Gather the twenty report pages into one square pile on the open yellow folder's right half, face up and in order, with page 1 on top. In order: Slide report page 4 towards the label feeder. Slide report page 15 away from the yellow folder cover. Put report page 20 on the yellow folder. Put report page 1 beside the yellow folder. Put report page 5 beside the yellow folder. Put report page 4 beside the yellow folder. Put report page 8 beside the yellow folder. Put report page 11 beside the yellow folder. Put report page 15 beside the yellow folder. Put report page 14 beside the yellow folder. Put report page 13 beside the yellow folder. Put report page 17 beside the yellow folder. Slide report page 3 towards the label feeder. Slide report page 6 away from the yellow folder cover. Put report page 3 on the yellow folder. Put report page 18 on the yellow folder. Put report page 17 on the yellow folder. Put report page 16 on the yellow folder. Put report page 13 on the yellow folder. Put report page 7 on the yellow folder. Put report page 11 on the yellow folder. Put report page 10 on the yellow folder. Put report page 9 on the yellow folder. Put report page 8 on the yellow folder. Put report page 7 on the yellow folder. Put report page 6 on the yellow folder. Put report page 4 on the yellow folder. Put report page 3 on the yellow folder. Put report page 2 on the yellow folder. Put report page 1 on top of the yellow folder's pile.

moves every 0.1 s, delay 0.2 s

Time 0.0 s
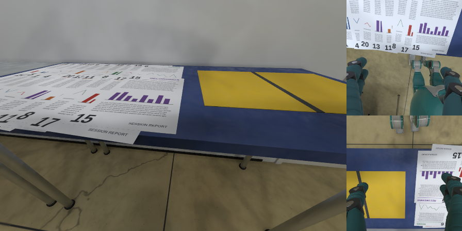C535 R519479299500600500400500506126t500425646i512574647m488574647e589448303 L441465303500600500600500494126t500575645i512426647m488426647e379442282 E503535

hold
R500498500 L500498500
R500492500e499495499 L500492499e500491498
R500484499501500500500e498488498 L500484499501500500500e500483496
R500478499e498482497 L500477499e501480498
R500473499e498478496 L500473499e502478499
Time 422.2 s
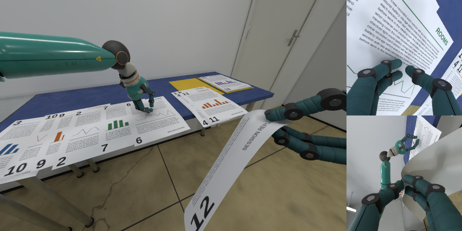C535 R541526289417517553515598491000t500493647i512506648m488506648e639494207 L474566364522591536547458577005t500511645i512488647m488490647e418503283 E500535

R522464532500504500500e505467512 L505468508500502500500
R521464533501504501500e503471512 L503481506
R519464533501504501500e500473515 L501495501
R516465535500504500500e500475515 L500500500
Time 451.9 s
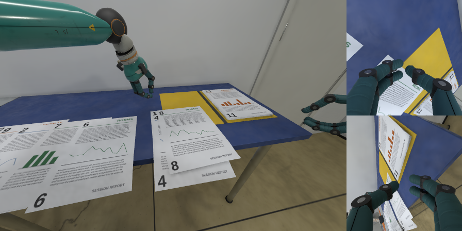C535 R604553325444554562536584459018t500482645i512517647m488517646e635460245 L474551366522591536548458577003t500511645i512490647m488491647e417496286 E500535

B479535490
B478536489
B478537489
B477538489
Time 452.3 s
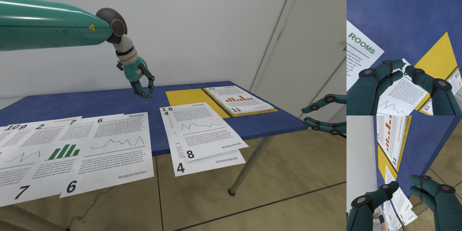C535 R604553325444554562536584459018t500482645i512517647m488517646e635460245 L474552366522591536548458577003t500511645i512490647m488491647e417496286 E500535

B477539489
B477539489
B477539488
B476539488
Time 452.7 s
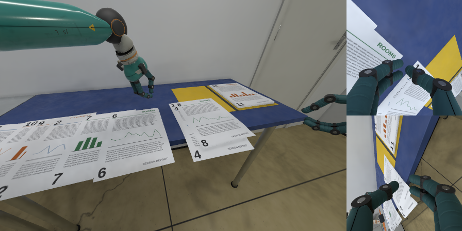C535 R604553325444554562536584459018t500482645i512517647m488517646e635460245 L474552366522591536548458577003t500511645i512490647m488491647e417496286 E500535

B477539489
B477539489
B477538489
B477537489
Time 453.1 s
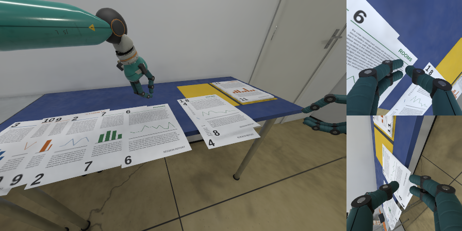C535 R604553325444554562536584459018t500482645i512517647m488517646e635460245 L474551366522591536548458577003t500511645i512490647m488491647e417496286 E500535

B478536489
B479535489
B480534490
B481532491
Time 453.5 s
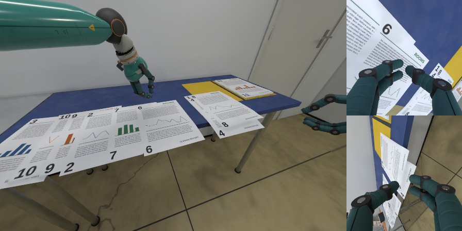C535 R604553325444554562536584459018t500482645i512517647m488517646e635460245 L475551367522591536548458577003t500511645i512490647m488491647e417496286 E500535

B482531491
B483529491
B483527492
B484525493
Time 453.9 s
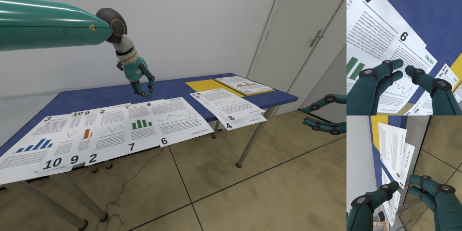C535 R604553325444554562536584459018t500482645i512517647m488517646e635460245 L475551366522591536548458577003t500511645i512490647m488491647e417496286 E500535

B486523494
B488520494
B490517495
B491515495
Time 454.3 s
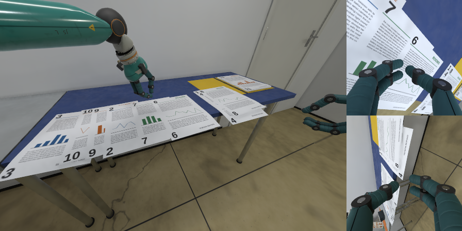C535 R604553325444554562536584459018t500482645i512517647m488517646e635460245 L475551367522591536548458577003t500511645i512490647m488491647e417496286 E500535

B492513496
B494510497
B495508498
B497505499
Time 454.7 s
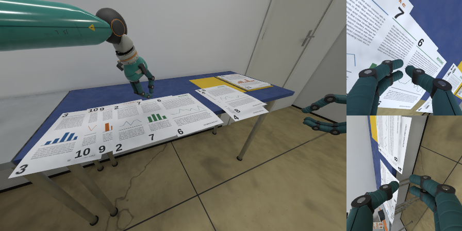C535 R604553325444554562536584459018t500482645i512517647m488517646e635460245 L475551366522591536548458577003t500511645i512490647m488491647e417496286 E500535

hold
hold
hold
hold
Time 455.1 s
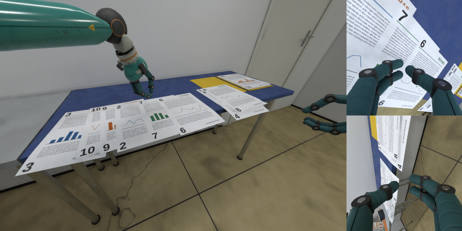C535 R604553325444554562536584459018t500482645i512517647m488517646e635460245 L475551366522591536548458577003t500511645i512490647m488491647e417496286 E500535

hold
R478509496501498501500
R457518492502496503500
R450521491503496504500
